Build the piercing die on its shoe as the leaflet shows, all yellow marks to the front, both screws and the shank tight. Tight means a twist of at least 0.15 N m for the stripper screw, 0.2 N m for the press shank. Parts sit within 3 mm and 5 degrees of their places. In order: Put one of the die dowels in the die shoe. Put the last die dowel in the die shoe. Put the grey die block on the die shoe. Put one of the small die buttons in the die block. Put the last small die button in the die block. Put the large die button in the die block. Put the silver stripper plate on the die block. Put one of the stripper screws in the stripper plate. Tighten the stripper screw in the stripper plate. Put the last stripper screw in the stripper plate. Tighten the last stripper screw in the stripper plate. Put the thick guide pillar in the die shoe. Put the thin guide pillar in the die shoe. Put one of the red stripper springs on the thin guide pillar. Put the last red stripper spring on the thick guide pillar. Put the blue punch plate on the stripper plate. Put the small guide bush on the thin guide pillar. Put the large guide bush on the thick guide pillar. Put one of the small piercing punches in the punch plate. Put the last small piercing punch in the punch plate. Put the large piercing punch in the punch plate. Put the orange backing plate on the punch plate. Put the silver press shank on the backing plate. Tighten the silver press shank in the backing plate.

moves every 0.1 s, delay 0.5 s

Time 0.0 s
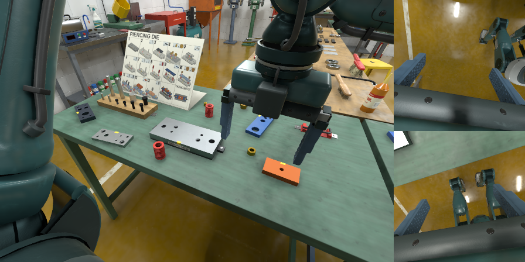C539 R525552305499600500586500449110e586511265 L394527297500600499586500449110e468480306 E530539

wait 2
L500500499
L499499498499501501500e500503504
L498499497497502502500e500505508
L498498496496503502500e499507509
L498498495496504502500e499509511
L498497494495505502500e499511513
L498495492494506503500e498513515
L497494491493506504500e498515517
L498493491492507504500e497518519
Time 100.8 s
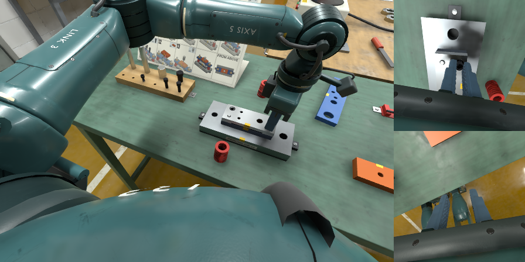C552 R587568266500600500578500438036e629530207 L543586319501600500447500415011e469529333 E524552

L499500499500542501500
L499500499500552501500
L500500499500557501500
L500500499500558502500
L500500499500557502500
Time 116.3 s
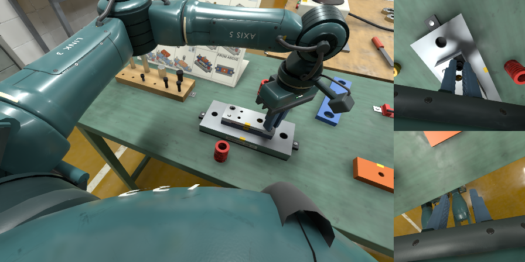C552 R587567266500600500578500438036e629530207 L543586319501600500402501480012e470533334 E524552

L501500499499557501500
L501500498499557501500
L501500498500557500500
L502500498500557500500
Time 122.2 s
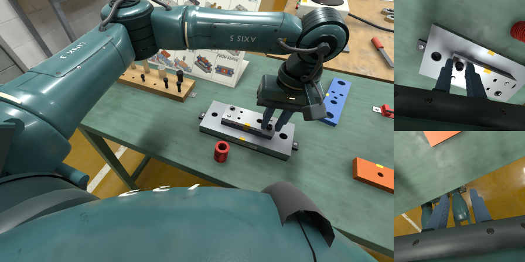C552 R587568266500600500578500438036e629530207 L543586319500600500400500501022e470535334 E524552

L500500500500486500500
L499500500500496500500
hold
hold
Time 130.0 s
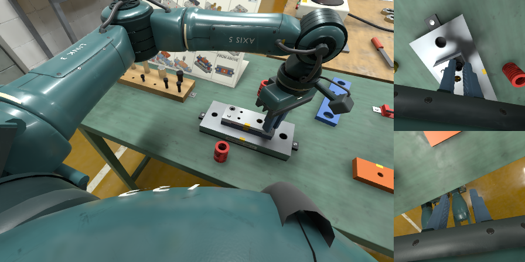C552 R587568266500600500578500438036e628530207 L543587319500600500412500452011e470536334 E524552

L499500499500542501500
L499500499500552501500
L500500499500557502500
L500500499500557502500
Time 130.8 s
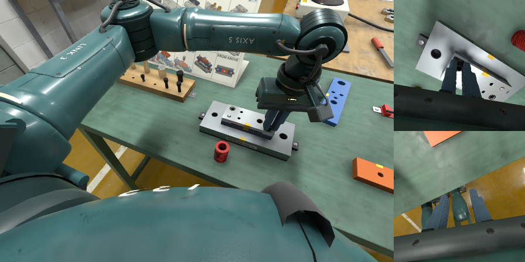C552 R587568266500600500578500438036e629530207 L543587319500600501402500520010e470536334 E524552

L503500498499546500500
L503500497499536500500
L503500497500527500500
L503500496499521499500
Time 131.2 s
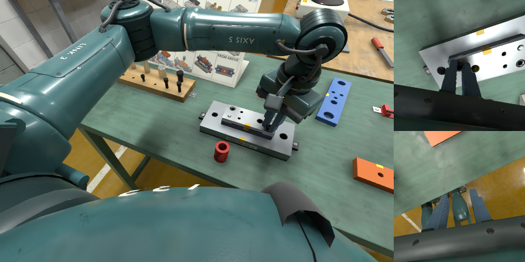C552 R587568266500600500578500438036e629530207 L543587319499600501462499592010e470536334 E524552

L503500496499519499500
L503500496499519499500
L503500496499518500500
L503500495499518500500
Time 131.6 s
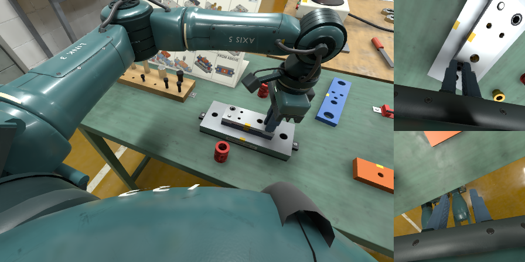C552 R587568266500600500578500438036e629530206 L543587319499600501518499598010e470536334 E524552

L503500495499518499500
L503500495499519499500
L503500495498519500500
L503500495498518500500
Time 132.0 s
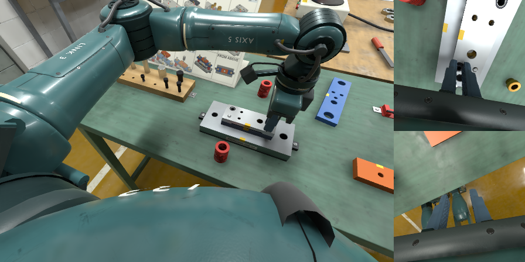C552 R587568266500600500578500438036e629530206 L543587319499600502545499590010e470536334 E524552

L502500495499518499500
L502500494499518499500
L502500494498518500500
L502500494498519500500
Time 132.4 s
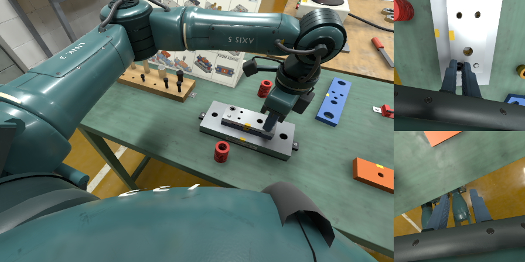C552 R587568266500600500578500438036e629530206 L543587320500600502568499574010e470536334 E524552

L502500494498519500500
L502500494498518500500
L501500494498518500500
L501500494498518500500
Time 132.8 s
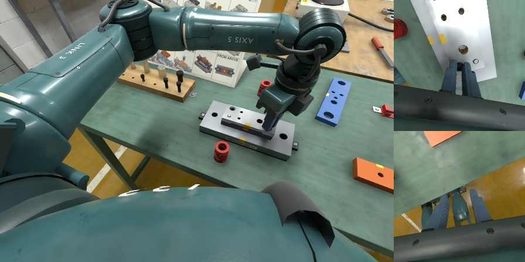C552 R587568266500600500578500438036e629530206 L543587320500600502585499553010e470536334 E524552

L501500494498519501500
L501500494498519501500
L501500494498518500500
L501500494499518500500
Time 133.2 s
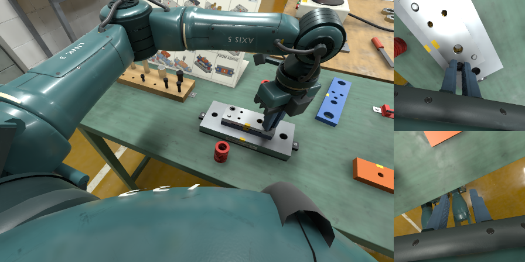C552 R587568266500600500578500438036e629530206 L543587320501600502596499528010e469536334 E524552

L500500494499519500500
L500500494498518501500
L500500494498518501500
L500500494498518501500
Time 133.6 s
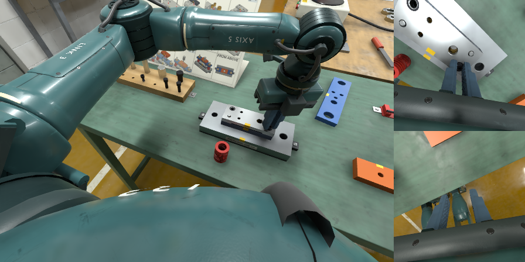C552 R587568266500600500578500438036e629530206 L543587320501600502600499500010e470536334 E524552

L500500494498518501500
L499500494498519501500
L499500494498519501500
L499500494499518501500
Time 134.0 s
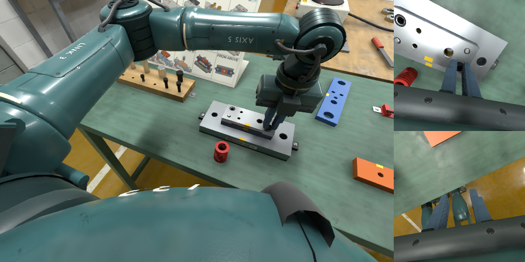C552 R587568266500600500578500438036e629530206 L543587320501600502596500473010e470536334 E524552

L499500494499518501500
L499500494498518501500
L499500494498518502500
L498500494498519502500
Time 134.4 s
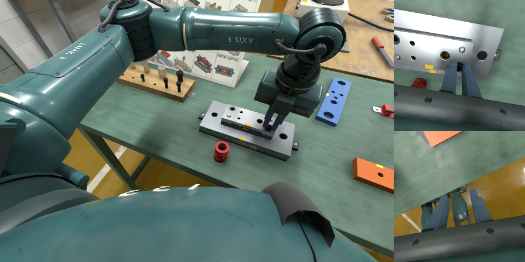C552 R587568266500600500578500438036e628530206 L543587320501600501585500447010e469536334 E524552

L498500494499519501500
L498500495499518501500
L498500495498519502500
L498500495498518502500
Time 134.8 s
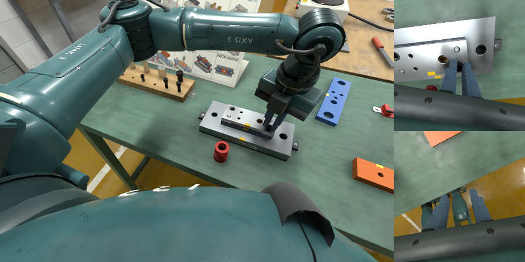C552 R587568266500600500578500438036e628530206 L544587320501600501568500427010e470536334 E524552

L500500500500499500500
hold
hold
hold
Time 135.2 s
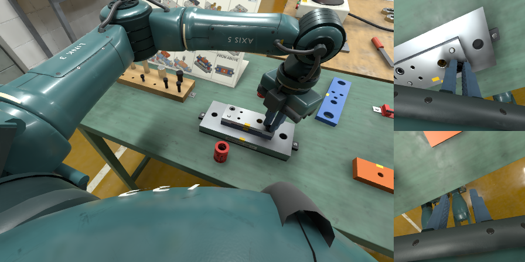C552 R587568266500600500578500438036e628530206 L544587319501600501545500411010e470536334 E524552

hold
L500500499500505500500
L500500500500511500500
L500500500500514500500
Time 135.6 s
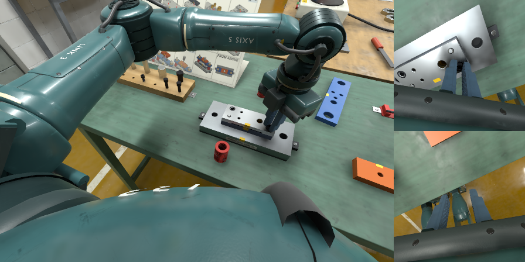C552 R587568266500600500578500438036e629530207 L544587320501600501545500411010e470536334 E524552

L500500500500515500500
L500500500501515501500
L500500500501514501500
L500500500500509500500
L500500500500504500500
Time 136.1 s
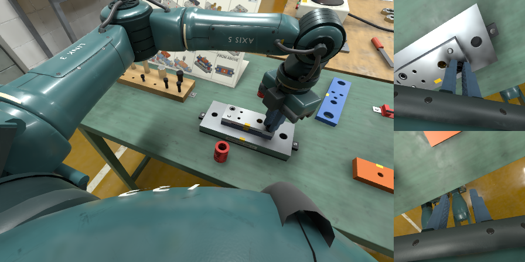C552 R587568266500600500578500438036e629530207 L544587320502600501537500407010e470536334 E524552

hold
hold
L500500500500501500512
hold
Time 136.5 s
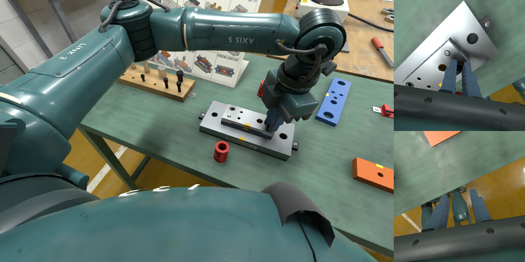C552 R587568267500600500578500438036e629530207 L544587320501600501518501402011e469536334 E524552

hold
hold
L498495501501498500500
L497487502501494500500
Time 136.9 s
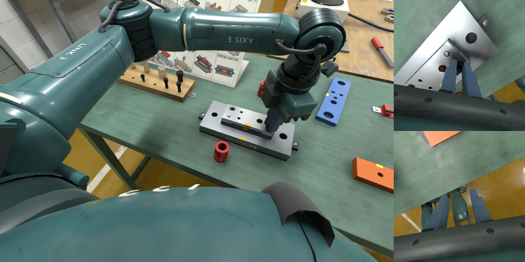C552 R587568267500600500578500438036e629530207 L544587319501600501516500401011e470536334 E524552

L493484505500486500500
L486487509499476500500
L482491511499470499506
L481494512500468499500
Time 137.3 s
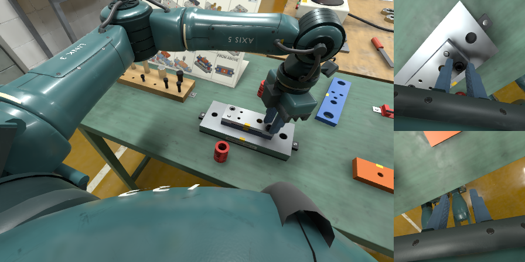C552 R587568266500600500578500438036e629530207 L544587319501600501516500401023e469536334 E524552

L480495513500467500500
L480496513499467500500
L480497513499468499500
L480498513500468499500
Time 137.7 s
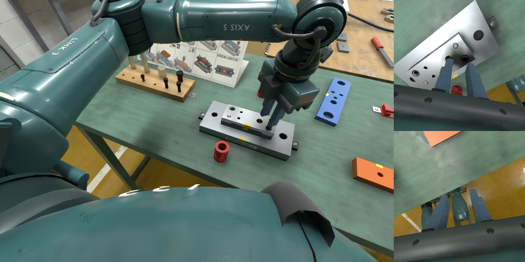C552 R587568267500600500578500438036e629530207 L539581322501600501542500409023e464533335 E524552

L480498513500467500500
L480498513500468500500
L480499513500468500500
L479499513499467500500
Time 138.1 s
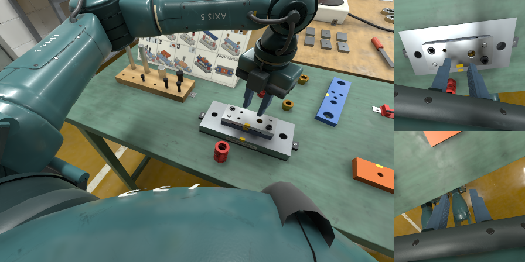C552 R587568266500600500578500438036e629530207 L530579328501600501581500441029e455532337 E524552

L479499513499467499500
L480500512500468499500
L480500512500468500500
L480500513500468500500e482496497
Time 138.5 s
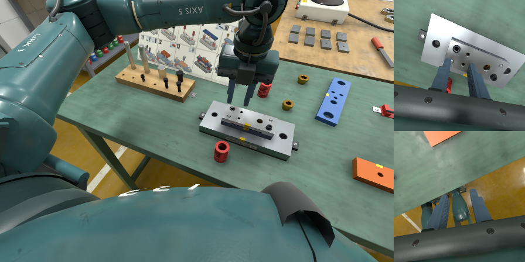C552 R587568266500600500578500438036e629530207 L522578334501600501599499487029e446532337 E524552

L480499514500467500500
L480499513500467500500
L480500513500468500500
L480501513500468500500
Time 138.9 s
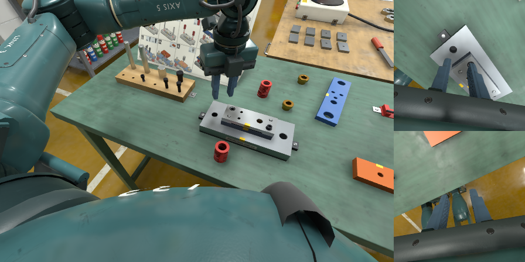C552 R587568266500600500578500438036e629530207 L513578340501600501593499536029e437533336 E524552

L479501513500468500500
L479500513500468499500
L480500513500468499500
L480501513500467500500
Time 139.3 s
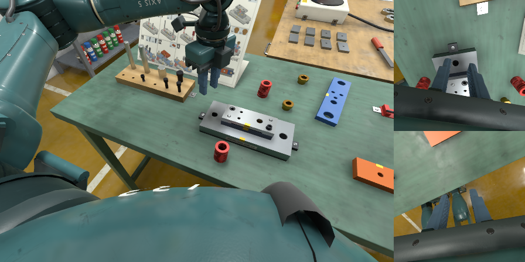C552 R587568266500600500578500438036e629530207 L504578346500600501564499577029e429532335 E524552

L480501513500467500500
L480501513500468500500
L480500513500468500500
L480501513500468500500e488496494
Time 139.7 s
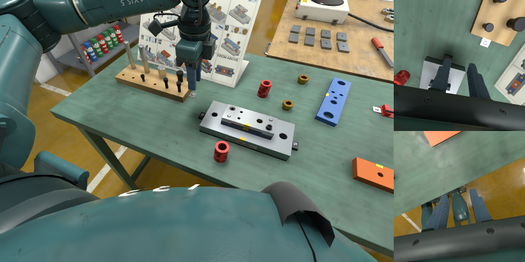C552 R587568267500600500578500438036e629530207 L495578352501600501520499598029e422532333 E524552

L480501513500467500500
L480500512500467500500
L480501512500468499500
L479502513500468499500
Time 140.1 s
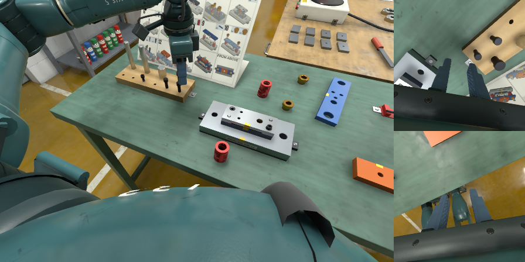C552 R587568267500600500578500438036e629530207 L486578357500600500470500596029e416533330 E524552

L480502513500468500500
L480502513500468500500
L480502513500468500500
L480502513500467500500
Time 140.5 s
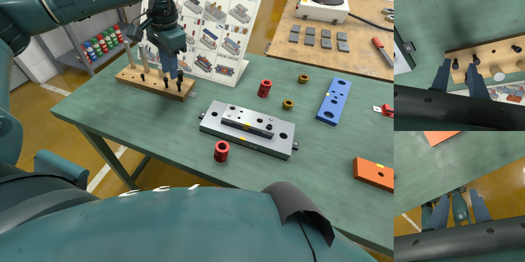C552 R587567266500600500578500438036e629530207 L477578363500600500428500569029e410532328 E524552

L480503513500467500500
L480504513500468500500
L481506513500468500500
L481507512500469501500
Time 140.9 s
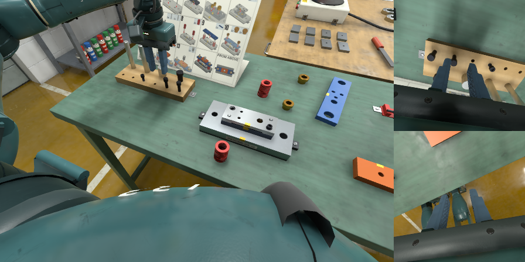C552 R587567267500600500578500438036e629530207 L468579369501600499404501526029e407533326 E524552

L483508510500473501500e496499497
L488510508501481500500
L493508505501489500500
hold
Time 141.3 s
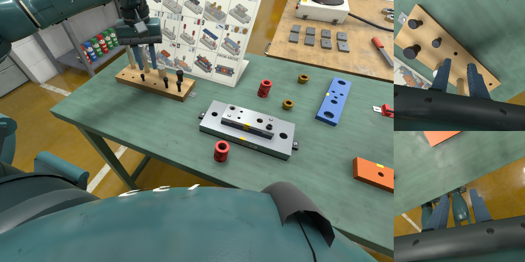C552 R587567267500600500578500438036e629530207 L459581375501600499403501476029e404534324 E524552

hold
L500500500500500500500
L500500500
L501504500
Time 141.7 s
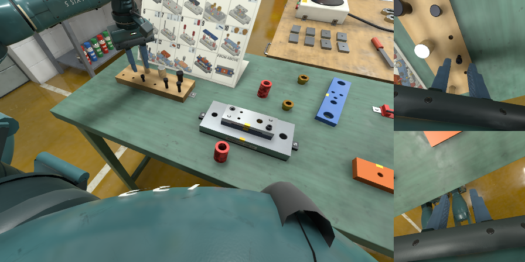C552 R587568267500600500578500438036e629530207 L453585379500600500417500444029e403535323 E524552

L501511500
L501515500
L501515500
L500510500
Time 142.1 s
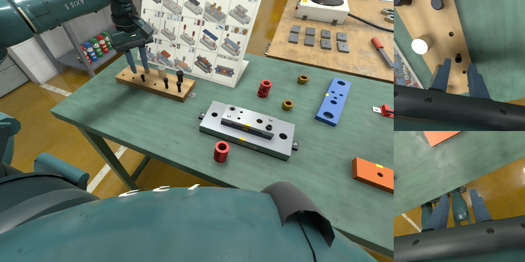C552 R587568266500600500578500438036e629530207 L452585379500600500419500442029e403535323 E524552

L500504500
hold
L500500500500500500471
hold
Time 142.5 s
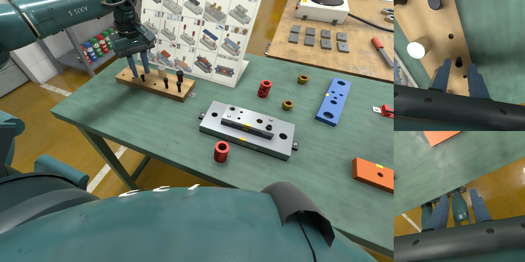C552 R587568266500600500578500438036e629530207 L453591379500600500419500442029e403537323 E524552

hold
hold
hold
hold
hold
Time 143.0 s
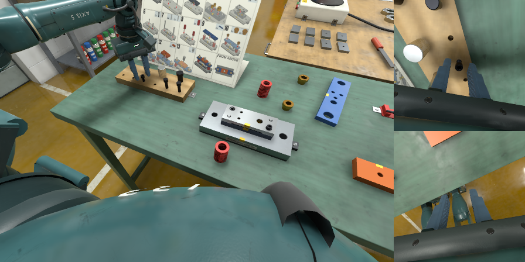C552 R587568267500600500578500438036e629530207 L453592379500600500419500442024e403537323 E524552

hold
L500490500
L501480499
L506472497500498500500
L513469493500496500500
L524472485500494500500
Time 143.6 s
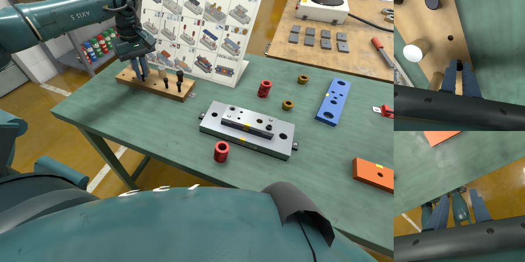C552 R587568266500600500578500438036e629530207 L453592379500600500419500442011e403537323 E524552

L534478479500492500500
L539485476500491500500
L542489475500491500500e516493509
L542493475499492500500e519493510
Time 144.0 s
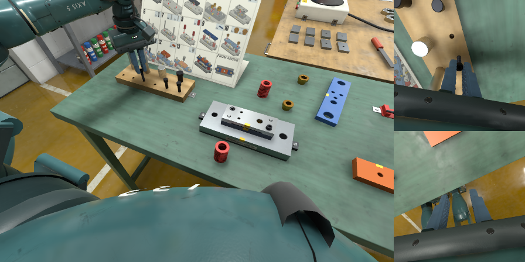C552 R587568266500600500578500438036e629530207 L454583378500600500420500440011e404534324 E524552

L542495475499492499500e523492511
L542497474500491499500e525495511
L543497474500491500500e527496511
L543498475500492500500
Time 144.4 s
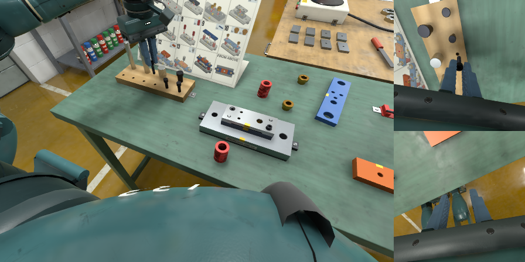C552 R587568266500600500578500438036e629530207 L469574369500600500428500431011e410531327 E524552

L543499475500492499500
L542501474500491499500
L542502475500491500500
L542505475500492500500
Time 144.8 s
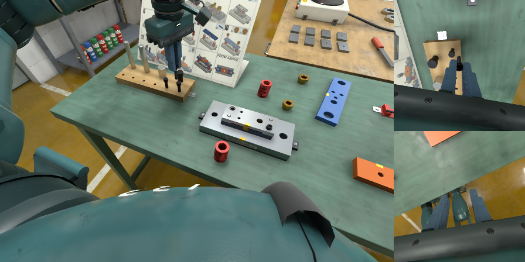C552 R587568266500600500578500438036e629530207 L488571357500600500437500422011e421528332 E524552

L538508477500492499500
L528511483500494499500
L517513490500496500500
L508509495
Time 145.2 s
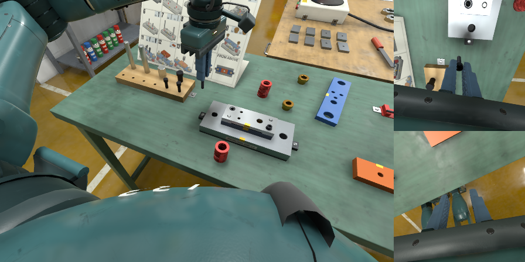C552 R587568267500600500578500438036e629530207 L507571346500600500448500415011e436527336 E524552

hold
L500500500
hold
hold
